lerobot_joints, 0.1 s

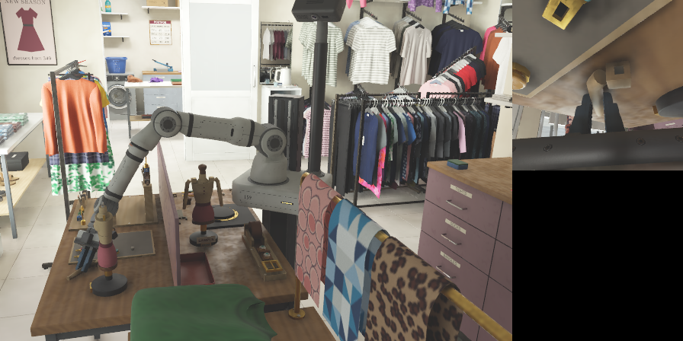R joints 50 72 77 85 29 -126, 596 -477 16, 64 -1 -77, 2 100 0, 14. Torso joints 607. Base. Camera 1667 554 786, -90 -34 -29, -36 93 2
{"j1.pos": 50.3, "j2.pos": 72.1, "j3.pos": 76.8, "j4.pos": 85.0, "j5.pos": 29.0, "j6.pos": -126.1, "grip.pos": 13, "t1.pos": 607.5, "forward.pos": 0.0, "left.pos": 0.0, "turn_left.pos": 0.0}

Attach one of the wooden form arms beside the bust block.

{"j1.pos": 50.3, "j2.pos": 71.4, "j3.pos": 77.1, "j4.pos": 84.5, "j5.pos": 29.0, "j6.pos": -125.4, "grip.pos": 1, "t1.pos": 607.5, "forward.pos": 0.0, "left.pos": 0.0, "turn_left.pos": 0.0}
